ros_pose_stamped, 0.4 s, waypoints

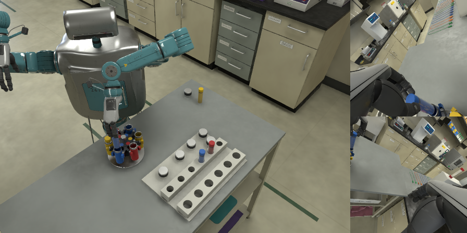R 299 -314 322, 0 0 -100, 100 -1 0, 96, tips 15 -12 123, 21 106 124, 4 106 125. L 526 64 216, 0 0 -100, -100 1 0, 17, tips 16 -30 124, 21 -62 125, 4 -62 125. Base. Camera 1280 200 1016, -71 9 -70, 12 99 1
right_pose: {position: {x: 0.2994, y: -0.3138, z: 0.3217}, orientation: {x: 0.710, y: 0.704, z: 0.000, w: 0.002}}
right_gripper: {position: 0.0960}
right_thumb: {thumb_x: 0.0150, thumb_y: -0.0121, thumb_z: 0.1231}
right_index: {index_x: 0.0212, index_y: 0.1057, index_z: 0.1242}
right_middle: {middle_x: 0.0040, middle_y: 0.1063, middle_z: 0.1253}
left_pose: {position: {x: 0.5260, y: 0.0644, z: 0.2161}, orientation: {x: 0.702, y: -0.712, z: 0.000, w: 0.002}}
left_gripper: {position: 0.0170}
left_thumb: {thumb_x: 0.0155, thumb_y: -0.0301, thumb_z: 0.1241}
left_index: {index_x: 0.0208, index_y: -0.0621, index_z: 0.1250}
left_middle: {middle_x: 0.0036, middle_y: -0.0622, middle_z: 0.1249}
base: {forward: 0.0000, left: 0.0000, turn_left: 0.000}

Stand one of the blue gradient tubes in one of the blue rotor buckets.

right_pose: {position: {x: 0.2994, y: -0.3136, z: 0.3218}, orientation: {x: 0.711, y: 0.704, z: 0.000, w: 0.002}}
right_thumb: {thumb_x: 0.0150, thumb_y: -0.0120, thumb_z: 0.1231}
right_index: {index_x: 0.0212, index_y: 0.1056, index_z: 0.1243}
left_pose: {position: {x: 0.5261, y: 0.0641, z: 0.1878}, orientation: {x: 0.702, y: -0.712, z: 0.000, w: 0.002}}
left_gripper: {position: 0.0021}
left_thumb: {thumb_x: 0.0173, thumb_y: -0.0462, thumb_z: 0.1191}
left_index: {index_x: 0.0205, index_y: -0.0505, index_z: 0.1213}
left_middle: {middle_x: 0.0043, middle_y: -0.0568, middle_z: 0.1230}
base: {forward: 0.0000, left: -0.0001, turn_left: 0.000}
